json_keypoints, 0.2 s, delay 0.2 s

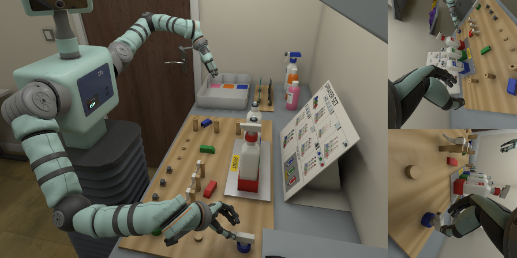R 599 -293 82, 71 0 -70, 0 100 0, 31, tips 13 17 105, 20 61 105, 5 61 105. L 428 338 272, 28 20 -94, -58 82 0, 36, tips 12 -15 104, 20 -63 105, 6 -63 105. Base. Camera 635 -724 647, -24 82 -52, 97 24 -5
{"right": {"points": [514.1, -293.3, 166.7, 599.4, -318.5, 82.2, 599.2, -267.7, 82.1], "thumb": [12.9, 17.4, 104.7], "index": [19.8, 61.0, 105.0], "middle": [5.4, 60.7, 105.0]}, "left": {"points": [394.4, 314.1, 384.5, 411.7, 360.8, 271.8, 444.1, 314.9, 271.7], "thumb": [12.2, -14.7, 104.2], "index": [20.0, -63.5, 105.4], "middle": [5.5, -63.5, 105.1]}, "base": [0.0, 0.0, 0.000]}

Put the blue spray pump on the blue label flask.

{"right": {"points": [517.5, -292.9, 163.3, 602.7, -318.1, 78.8, 602.6, -267.2, 78.7], "thumb": [13.0, 17.5, 104.7], "index": [19.8, 61.6, 105.2], "middle": [5.4, 60.1, 105.0]}, "left": {"points": [394.4, 313.9, 384.5, 411.6, 361.0, 271.8, 444.3, 314.5, 271.7], "thumb": [12.3, -14.3, 104.2], "index": [20.0, -62.8, 105.3]}}
